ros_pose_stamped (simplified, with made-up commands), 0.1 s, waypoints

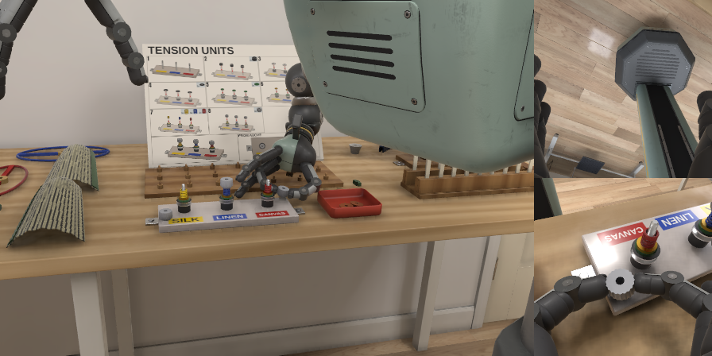R 471 -136 27, -55 70 -46, 71 68 18, 16, tips 0 -19 128, 23 78 144, 0 15 130, -23 78 145. L 361 245 282, 0 0 -100, 0 -100 0, 126, tips 0 76 145, 23 -74 147, 0 -74 147, -23 -74 147. Base. Camera -178 380 356, 76 -56 -34, -59 -81 2
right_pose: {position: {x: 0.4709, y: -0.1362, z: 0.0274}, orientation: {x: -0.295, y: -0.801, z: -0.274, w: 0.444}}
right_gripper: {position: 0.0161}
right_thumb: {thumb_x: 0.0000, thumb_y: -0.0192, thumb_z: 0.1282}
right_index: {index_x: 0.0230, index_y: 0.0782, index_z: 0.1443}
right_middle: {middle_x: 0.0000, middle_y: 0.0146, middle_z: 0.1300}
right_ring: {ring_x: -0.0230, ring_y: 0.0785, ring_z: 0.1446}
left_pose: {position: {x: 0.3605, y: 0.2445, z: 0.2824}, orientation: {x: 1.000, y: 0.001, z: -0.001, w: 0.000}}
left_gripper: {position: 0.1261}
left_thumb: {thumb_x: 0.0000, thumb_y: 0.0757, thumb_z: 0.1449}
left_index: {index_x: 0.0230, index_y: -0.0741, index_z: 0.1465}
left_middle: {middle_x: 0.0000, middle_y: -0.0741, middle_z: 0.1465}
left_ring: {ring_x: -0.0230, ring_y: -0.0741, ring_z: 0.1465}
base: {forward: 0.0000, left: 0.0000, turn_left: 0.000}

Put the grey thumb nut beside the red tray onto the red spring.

right_pose: {position: {x: 0.4706, y: -0.1364, z: 0.0197}, orientation: {x: -0.295, y: -0.801, z: -0.273, w: 0.444}}
right_gripper: {position: 0.0018}
right_thumb: {thumb_x: 0.0000, thumb_y: -0.0124, thumb_z: 0.1248}
right_index: {index_x: 0.0230, index_y: 0.0788, index_z: 0.1444}
right_middle: {middle_x: 0.0000, middle_y: 0.0034, middle_z: 0.1245}
right_ring: {ring_x: -0.0230, ring_y: 0.0796, ring_z: 0.1446}
left_pose: {position: {x: 0.3601, y: 0.2441, z: 0.2826}, orientation: {x: 1.000, y: 0.001, z: 0.000, w: 0.000}}
base: {forward: -0.0004, left: 0.0000, turn_left: 0.000}
